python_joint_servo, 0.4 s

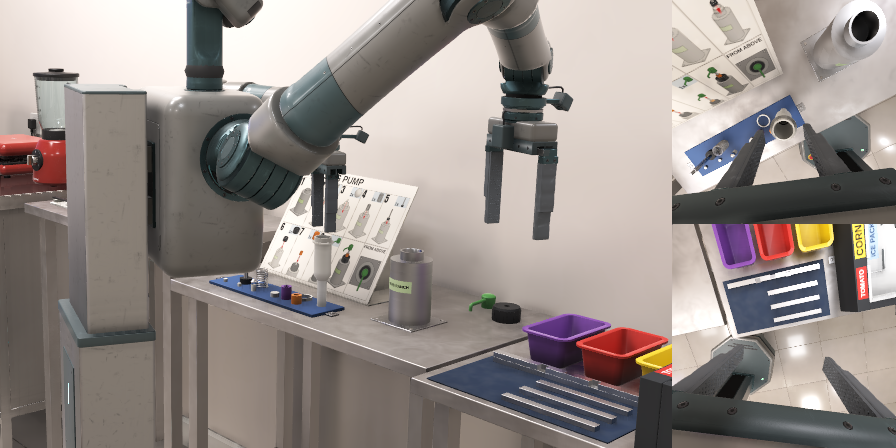R joints -27 135 33 121 -56 69 -133, 479 -312 318, 0 0 -100, 0 -100 0, 128. L joints 104 71 -99 134 -84 90 -117, 422 348 196, 0 0 -100, 0 -100 0, 62. Torso joints 700. Base. Camera -384 -1582 602, 39 90 -19, 92 -39 3
right.servo_j([-0.476, 2.354, 0.569, 2.104, -0.984, 1.203, -2.314])
right.gripper.move(0.128)
left.servo_j([1.822, 1.238, -1.728, 2.344, -1.459, 1.567, -2.039])
left.gripper.move(0.062)
torso.move(0.700)
base.move(0.000, 0.000, 0.000)

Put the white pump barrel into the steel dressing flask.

left.servo_j([1.767, 1.242, -1.749, 2.348, -1.522, 1.529, -2.040])
